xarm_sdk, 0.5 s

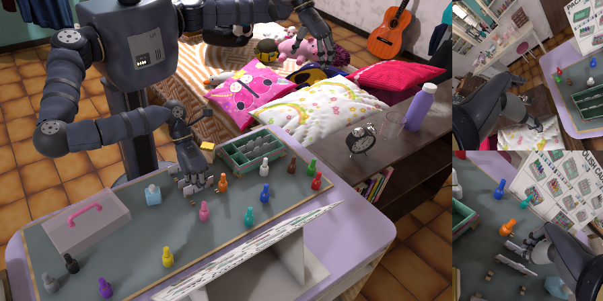R 522 -112 58, 0 0 -100, 99 -16 0, 0, tips 15 38 125, 24 54 126, 6 54 126, -10 40 66, -22 39 59. L 553 302 339, 0 0 -100, -100 0 0, 96, tips 15 12 123, 21 -106 124, 4 -106 125, -13 -107 122, -28 -104 102. Base. Camera 1075 -532 831, -53 51 -68, 67 74 3
right.set_servo_cartesian([522.4, -112.4, 57.7, 180.0, -0.1, 80.6])
right.set_gripper_position(4)
right.move_thumb(14.8, 38.4, 125.4)
right.move_index(23.9, 53.7, 126.1)
right.move_middle(6.1, 54.0, 126.0)
right.move_ring(-10.0, 40.1, 65.6)
right.move_little(-21.6, 39.4, 59.2)
left.set_servo_cartesian([552.6, 301.5, 338.6, 180.0, 0.0, -90.0])
left.set_gripper_position(850)
left.move_thumb(15.1, 12.0, 123.1)
left.move_index(21.1, -105.7, 124.2)
left.move_middle(4.0, -106.2, 125.3)
left.move_ring(-12.5, -106.9, 121.5)
left.move_little(-28.1, -104.4, 102.2)
base.move(0.0, 0.0, 0.0)

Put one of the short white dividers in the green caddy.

right.set_servo_cartesian([523.6, -91.4, 111.7, 179.4, -0.1, 92.1])
right.set_gripper_position(3)
right.move_thumb(16.1, 49.5, 121.6)
right.move_index(22.4, 49.3, 123.6)
right.move_middle(6.2, 47.7, 123.4)
right.move_ring(-10.0, 40.1, 61.2)
right.move_little(-20.1, 39.9, 54.9)
left.set_servo_cartesian([552.6, 301.6, 338.6, 180.0, 0.0, -90.0])
base.move(0.2, 0.0, 0.0)
